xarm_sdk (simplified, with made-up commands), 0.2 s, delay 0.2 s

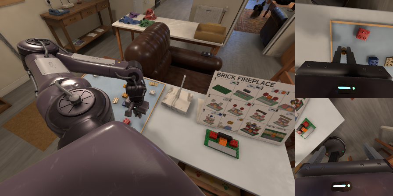R 470 -302 353, 3 -2 -100, -9 -100 1, 110. L 263 375 61, 0 0 -100, -49 87 0, 14. Base. Head 54 50. Camera 97 63 635, 37 51 -77, 81 -59 0
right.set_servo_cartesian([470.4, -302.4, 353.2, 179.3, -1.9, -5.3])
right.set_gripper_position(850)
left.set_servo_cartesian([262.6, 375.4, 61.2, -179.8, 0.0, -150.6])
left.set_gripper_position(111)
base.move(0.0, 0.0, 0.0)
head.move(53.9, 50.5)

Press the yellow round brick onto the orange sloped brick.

right.set_servo_cartesian([472.0, -302.6, 352.4, 179.3, -1.8, -5.3])
left.set_servo_cartesian([322.4, 298.6, 70.1, -179.9, -0.1, -150.7])
left.set_gripper_position(4)
base.move(0.3, 0.0, 0.0)
head.move(53.9, 50.4)
